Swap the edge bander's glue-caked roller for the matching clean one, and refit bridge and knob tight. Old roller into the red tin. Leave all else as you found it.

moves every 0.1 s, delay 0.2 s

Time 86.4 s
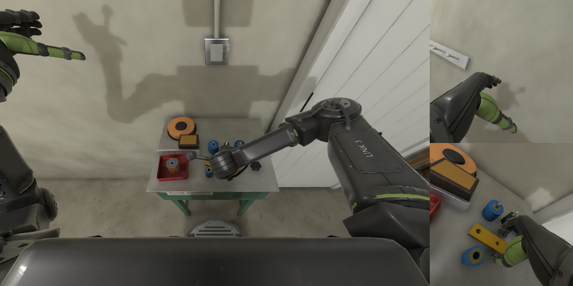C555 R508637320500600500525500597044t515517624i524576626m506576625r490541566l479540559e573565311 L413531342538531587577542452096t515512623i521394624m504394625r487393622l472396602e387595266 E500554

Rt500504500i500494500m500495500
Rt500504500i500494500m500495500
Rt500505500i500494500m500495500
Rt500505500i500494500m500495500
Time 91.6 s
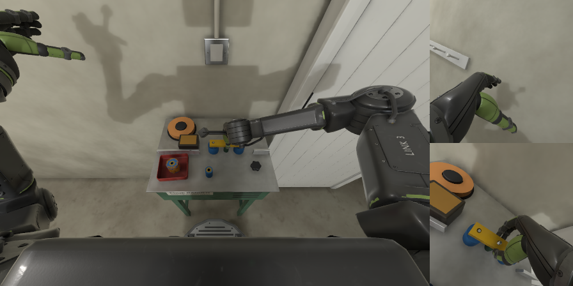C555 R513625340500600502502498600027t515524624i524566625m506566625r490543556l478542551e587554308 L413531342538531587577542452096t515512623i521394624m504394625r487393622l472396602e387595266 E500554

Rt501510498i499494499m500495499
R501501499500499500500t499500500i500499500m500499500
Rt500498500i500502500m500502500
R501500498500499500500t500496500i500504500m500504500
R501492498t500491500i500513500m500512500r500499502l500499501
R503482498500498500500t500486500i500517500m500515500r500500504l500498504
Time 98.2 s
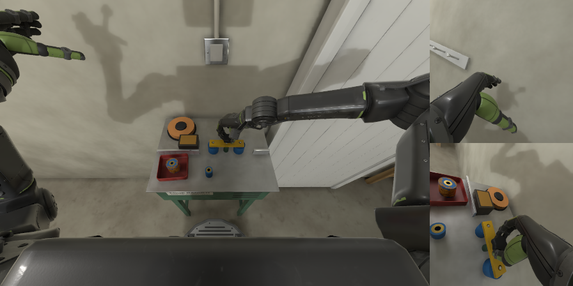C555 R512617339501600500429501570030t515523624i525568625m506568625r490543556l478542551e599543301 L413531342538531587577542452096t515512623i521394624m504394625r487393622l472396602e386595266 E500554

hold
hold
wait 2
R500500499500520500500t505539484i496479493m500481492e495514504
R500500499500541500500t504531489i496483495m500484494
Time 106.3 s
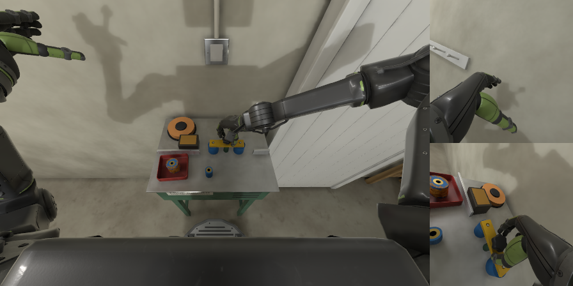C555 R513618340500600500436500577049t515515624i524578626m506579625r490540566l479539559e591530302 L413531342538531587577543452096t515512623i521394624m504394625r487393622l472396602e386595266 E500554

R501498500500501500500t500512500i500487499m500488500e502504500
Rt500511500i500494500m500489500e504508500
R501499499500502500500t500498500m500498500
Rt501517496i498492498m500494497r500500499l500500499
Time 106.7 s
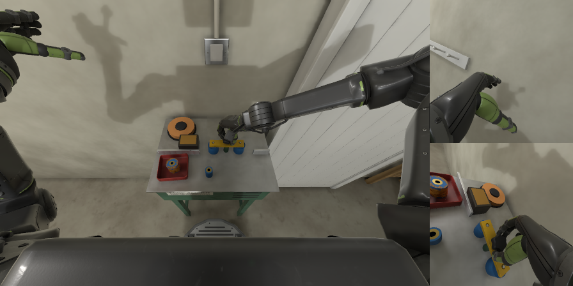C555 R513618340500600500437500578035t515520625i524570626m506570626r490540566l479539559e592531302 L413531342538531587577542452096t515512623i521394624m504394625r487393622l472396602e386595266 E500554

R501499499500504500500t503532489i498484495m499487494r500500497l500500497
R501499499500515500500t503533489i498484495m499486494l501500497
R500499500501529500500t503533489i498483495m499485495r500500497
R500498500501543499500t503531490m500485495r500500497l501501497
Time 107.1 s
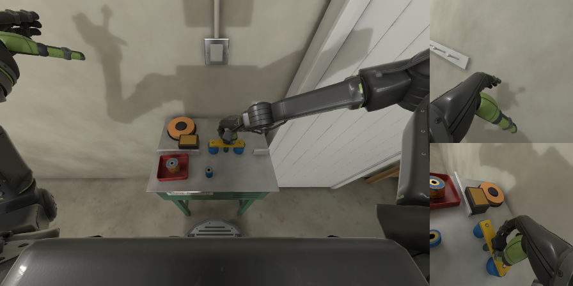C555 R513618340500600499446501584032t515522624i525569625m506570625r490540563l479539557e592533303 L413531342538531587577543452096t515512623i521394624m504394625r487393622l472396602e386595266 E500554

R500498501501552499500t504533488i497483495m500484494
R500498501501555500500t505535487i497482494m500483493r500500497e456508518
R500498501501555500500t506537486i497482494m499483493r500501497l500500498
R500498501501556499500l500500498
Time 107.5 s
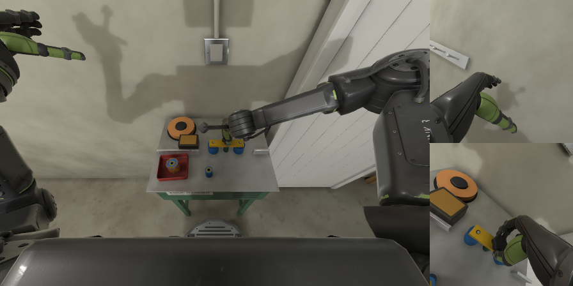C555 R512618340499600500524500597031t513522624i525568625m506569625r490540560l479540554e579539310 L413531342538531587577542452096t515512623i521394624m504394625r487393622l472396602e386595266 E500554

R501498501500556499500t506536487i497483495r500501497e456510509
R501498502500555500500t507534488i497484495m500484494l500501498
R501498502501555500500t507532489m501485494r500501498l500501499e464512504
R501498501500556499500t507530490i497485496m501486495l500501499e467503501
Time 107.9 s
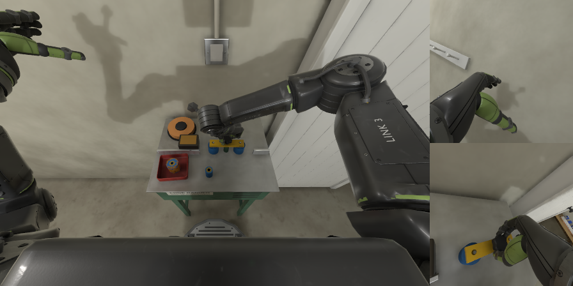C555 R513618340500600500588500548031t512522624i524568625m505569625r490541557l479540552e562544314 L413531342538531587577542452096t515512623i521394624m504394625r487393622l472396602e387595266 E500554

R501498502500556500500t507529491i498486496m500486495r500501499l500501499e472503500
R501498502501556500500t507528491r499501499e477501499
R501498501501555500500t507526492i498486496
R501498502501556500500t507525493m500486495
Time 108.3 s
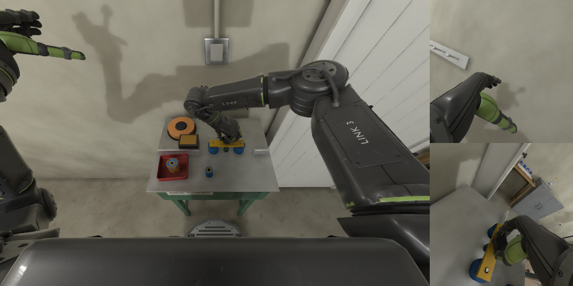C555 R513618340501600500594499467031t513523624i524568625m506570626r490543556l478541551e550545314 L413531342538531587577542452096t515512623i521394624m504394625r487393622l472396602e387595266 E500554

R501498502501556501500
R501498502501556501500t507526492m500485494
R501498502501556501500
R501498502501556500500t505525492i497484495
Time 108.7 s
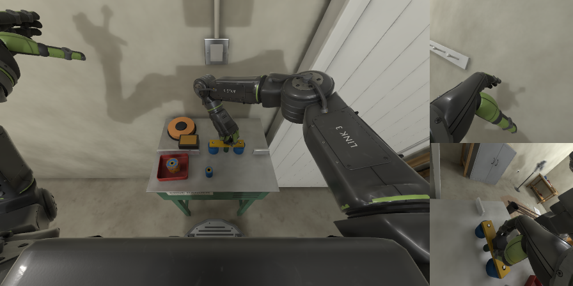C555 R513619340501600500540499408031t515524624i525569626m506571626r489543556l478542550e551552315 L413531342538531587577543452096t515512623i521394624m504394625r487393622l472396602e387595266 E500554

R502498501501556500500t504526492i497482495m499483494
R502499501502557501500t503527491i497482494
R502499501502557501500t503528490i497481494m500483493
R502499501502557501500
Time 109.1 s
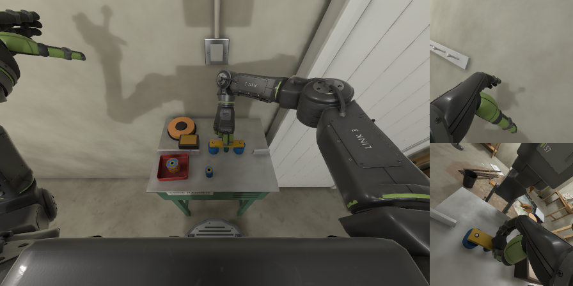C555 R513619340501600499469500405031t516524624i525569626m505570625r489543556l478542550e567554314 L413531342538531587577542452096t515512623i521394624m504394625r487393622l472396602e387595266 E500554

R501499501501556501500t503529490
R501499501501557501500t503530490
R501498500502554501500t503531489e540480481
R501498500501534501500
